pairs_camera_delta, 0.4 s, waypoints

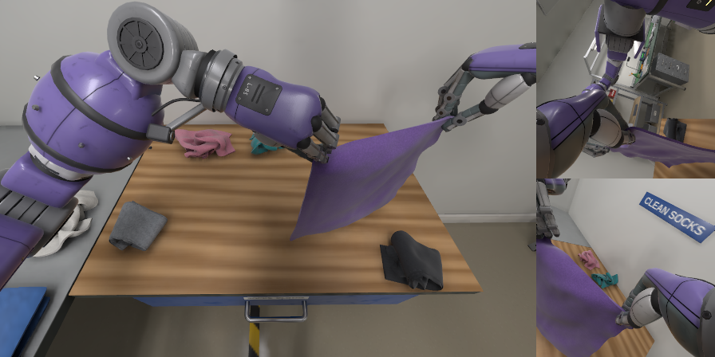R 290 -99 348, -12 50 86, -57 -74 36, 0, tips 16 36 126, 17 53 126, 4 48 125, -12 47 122. L 68 -33 296, 61 31 73, -67 -29 69, 0, tips 18 -41 125, 16 -54 126, 4 -45 124, -13 -47 122. Base. Head 0 50. Camera 1302, 0 -64 -77

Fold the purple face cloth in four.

R: position x=+23 y=+20 z=-5 rotation rx=-2.7 ry=+1.4 rz=-1.2 thumb thumb_x=+2 thumb_y=+28 thumb_z=-11 index index_x=+3 index_y=-18 index_z=-7 middle middle_x=+0 middle_y=-5 middle_z=-2 | L: position x=+22 y=+20 z=-5 rotation rx=+0.1 ry=+0.2 rz=-0.1 grip=+1 thumb thumb_x=+0 thumb_y=-25 thumb_z=-11 index index_x=+3 index_y=+18 index_z=-7 middle middle_x=+1 middle_y=+4 middle_z=-2 ring ring_x=+0 ring_y=+0 ring_z=+0 | base forward=+0 left=+0 turn_left=+0.0 | head pan=-0.1 tilt=-0.2
